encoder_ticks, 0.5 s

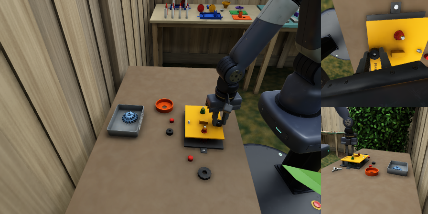R joints -3 33 116 0 31 93, 379 17 60, 0 0 -100, 100 0 0, 26. Torso joints 449. Base. Camera 671 557 617, -10 -76 -64, -99 14 -2
2012,2420,3370,2044,2404,3112,26,449,0,0,2048

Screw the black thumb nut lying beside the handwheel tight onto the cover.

2013,2420,3370,2044,2404,3128,38,449,0,0,2048
